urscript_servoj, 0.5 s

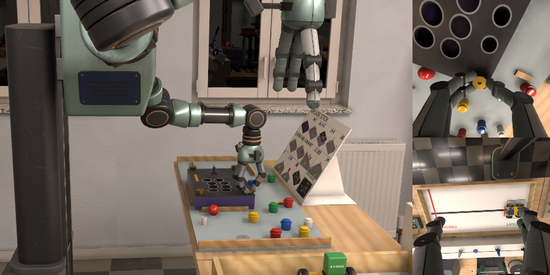R joints 28 98 125 -67 109 127, 330 -399 534, 0 0 -100, 0 100 0, 126, tips 0 -75 146, 12 74 147, -12 74 147. L joints 10 36 73 36 -87 -170, 452 496 79, -1 0 -100, 94 34 -1, 14, tips 0 15 144, 12 -16 146, -12 -16 146. Torso joints 906. Base. Camera 101 -1175 649, 12 97 -23, 99 -12 2
servoj([0.4954, 1.7018, 2.1879, -1.1711, 1.8985, 2.2212]) # right
rq_move(0) # right
set_thumb([0.000, -0.075, 0.146]) # right
set_index([0.012, 0.074, 0.147]) # right
set_middle([-0.012, 0.074, 0.147]) # right
servoj([0.1789, 0.6295, 1.2815, 0.6211, -1.5182, -2.9607]) # left
rq_move(228) # left
set_thumb([0.000, 0.015, 0.144]) # left
set_index([0.012, -0.016, 0.146]) # left
set_middle([-0.012, -0.016, 0.146]) # left
set_torso([0.906])
set_base([0.000, 0.000, 0.0000])

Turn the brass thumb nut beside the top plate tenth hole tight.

servoj([0.4960, 1.7003, 2.1876, -1.1717, 1.8997, 2.2214]) # right
servoj([0.1771, 0.6331, 1.2825, 0.6276, -1.5156, -2.8946]) # left
rq_move(220) # left
set_thumb([0.000, 0.018, 0.145]) # left
set_index([0.012, -0.018, 0.146]) # left
set_middle([-0.012, -0.018, 0.146]) # left
set_base([0.000, 0.000, -0.0001])
